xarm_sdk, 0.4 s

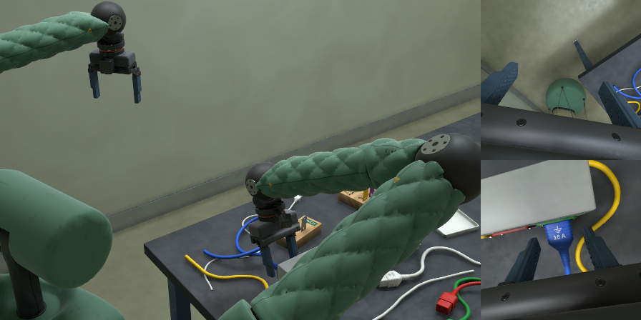R 615 -255 78, -21 -27 -94, -79 61 0, 59. L 865 268 344, 0 0 -100, 0 -100 0, 110. Camera -534 -517 1013, 83 26 -48, 30 -96 -1
right.set_servo_cartesian([614.8, -254.6, 78.3, -179.9, -20.1, -128.0])
right.set_gripper_position(456)
left.set_servo_cartesian([865.1, 267.8, 343.9, -180.0, 0.1, 0.0])
left.set_gripper_position(850)

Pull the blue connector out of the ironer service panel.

right.set_servo_cartesian([608.4, -263.4, 55.1, -179.9, -20.0, -127.8])
left.set_servo_cartesian([865.1, 266.9, 344.2, -180.0, 0.1, 0.0])
